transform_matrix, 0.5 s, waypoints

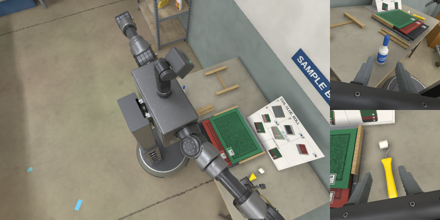R 360 -561 900, 64 7 -76, 12 -99 2, 54. L 245 335 914, 46 -79 -41, -86 -50 0, 44. Base. Camera -105 -370 2161, 15 35 -92, 90 -44 -3
right matrix: 0.758 0.122 0.641 0.360 0.103 -0.992 0.066 -0.561 0.644 0.016 -0.765 0.900; gripper: 0.054
left matrix: 0.205 -0.865 0.458 0.245 -0.351 -0.502 -0.791 0.335 0.914 0.001 -0.406 0.914; gripper: 0.044
base: 0.000 0.000 0.000

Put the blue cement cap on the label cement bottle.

done
